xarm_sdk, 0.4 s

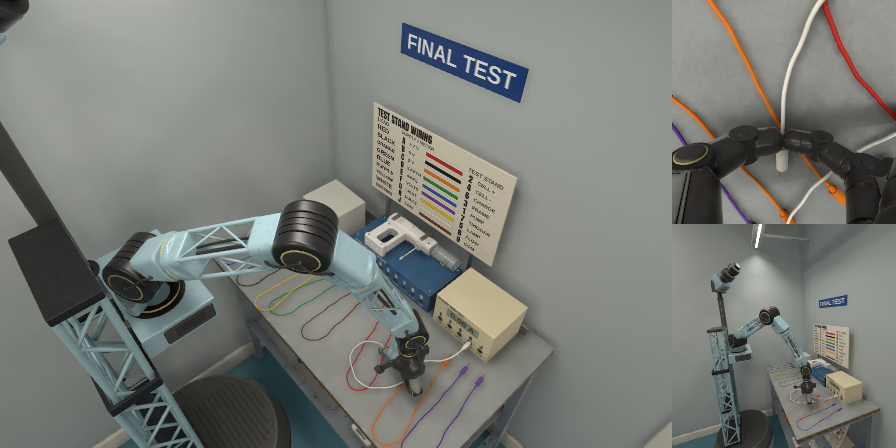R 528 -501 11, 3 -1 -100, 35 94 0, 0, tips 0 -12 158, 30 115 165, 0 8 161, -30 116 164. Camera -34 -910 1326, 45 56 -69, 76 -65 -4
arm.set_servo_cartesian([528.4, -500.7, 10.6, -179.9, 2.1, 159.5])
arm.set_gripper_position(0)
arm.move_thumb(0.0, -12.2, 158.3)
arm.move_index(30.3, 114.5, 164.8)
arm.move_middle(0.0, 8.1, 160.8)
arm.move_ring(-30.3, 115.5, 163.9)

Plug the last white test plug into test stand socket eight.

arm.set_servo_cartesian([526.0, -475.3, 78.4, -180.1, 1.7, 161.0])
arm.move_thumb(0.0, -4.3, 153.4)
arm.move_index(30.3, 103.5, 171.9)
arm.move_middle(0.0, -5.2, 152.9)
arm.move_ring(-30.3, 103.0, 172.3)
